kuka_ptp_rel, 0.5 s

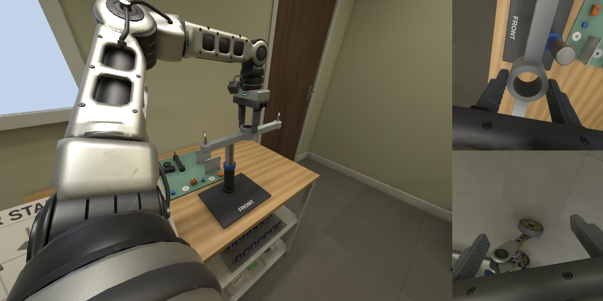R joints 91 135 -123 122 -109 63 -128, 100 -499 791, 0 0 -100, -87 -50 0, 110. L joints -21 133 14 84 131 -84 6, 429 428 1107, 0 0 -100, -2 100 0, 52. Torso joints 394. Base. Head 55 30. Camera 92 74 1292, 50 71 -50, 82 -57 0

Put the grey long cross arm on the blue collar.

L: PTP_REL {A1 3.67, A2 -3.72, A3 -2.92, A4 0.19, A5 -2.82, A6 -1.52, A7 -2.63}
L: GRIP(41.3)
